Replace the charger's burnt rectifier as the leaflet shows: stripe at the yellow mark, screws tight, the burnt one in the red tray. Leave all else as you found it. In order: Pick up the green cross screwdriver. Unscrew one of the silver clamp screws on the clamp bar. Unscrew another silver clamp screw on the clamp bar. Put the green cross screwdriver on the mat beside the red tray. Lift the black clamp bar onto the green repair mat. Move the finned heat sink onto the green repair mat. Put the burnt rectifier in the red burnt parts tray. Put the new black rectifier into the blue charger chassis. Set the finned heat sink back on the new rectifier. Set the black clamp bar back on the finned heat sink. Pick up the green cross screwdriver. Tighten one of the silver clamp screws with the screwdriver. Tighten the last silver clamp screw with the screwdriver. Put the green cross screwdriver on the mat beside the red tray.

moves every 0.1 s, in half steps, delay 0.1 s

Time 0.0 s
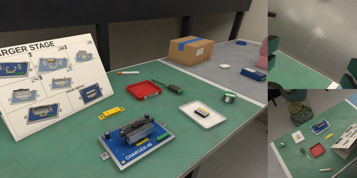C531 R476557236501600500438501422112e591477261

hold
B503500496
B511500485
B522499471
R500502506 B532499457
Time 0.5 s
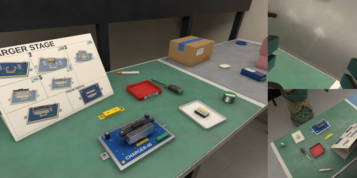C531 R476557241501600501436501424112e592477263

B541498447
B548497436
R500500502 B552497430
B554496429
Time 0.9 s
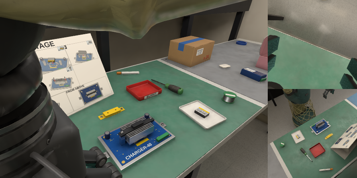C531 R484557280501600500422501438112e602477279

R502500500 B554496429
B551497434
R500498498 B547497440
B539498449
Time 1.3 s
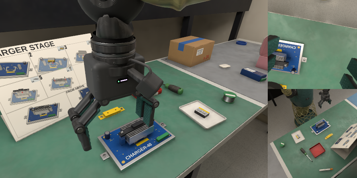C531 R499557318501600500410500456112e614477292

B529499463
R498496494 B519499476
B509500489
R496500496
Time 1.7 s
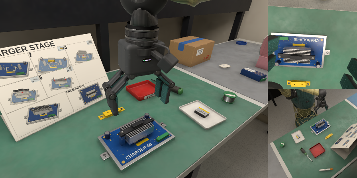C531 R506557331500600500407500463112e619477297

hold
hold
hold
hold
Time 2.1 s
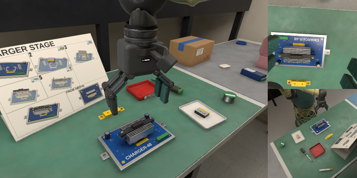C531 R506557331501600500407501463112e619477296

hold
R504498502500502500500
R511496509500508500500
R533490522500520500500
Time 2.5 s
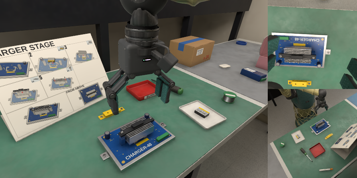C531 R507557332501600500407501464112e619477296

R554484538500532500500
R575476553500546500500e549492483
R588472564500554500500e555492480
R594472568500558500500e552492475
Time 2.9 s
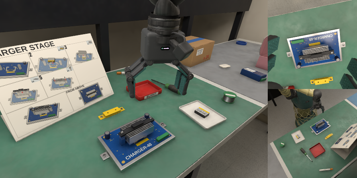C531 R522552343500600500400500497112e630475292

R594470568500558500500e546492473
R594468568500558498500e540492475
R592470568500558498500e532492476
R580474559502550498500e525494480
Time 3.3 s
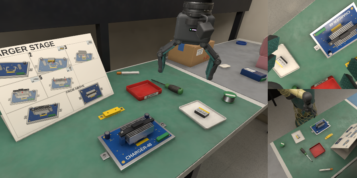C531 R541546356500600499406500535112e637474288

R565480546502540498500
R542486531502526498500
R519492515500514498500
hold
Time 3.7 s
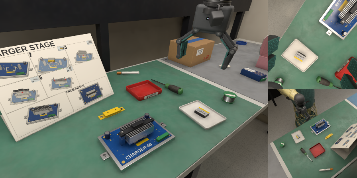C531 R553543365499600500419500558112e642473285

hold
R500500500
hold
hold
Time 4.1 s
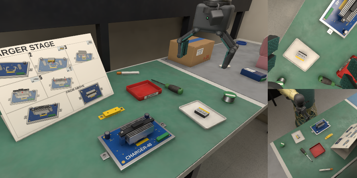C531 R553542365500600500420500559112e641473284

hold
R496498500
hold
hold
hold
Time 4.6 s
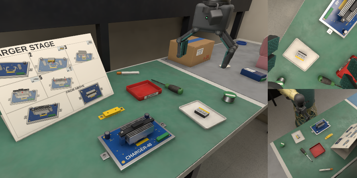C531 R553542365500600500420500559112e641473284

R500502504500498500460
R501508512500492500460
R504522534500478500460
R508536559502464500460e510536557
R511550581500450500478e511552577
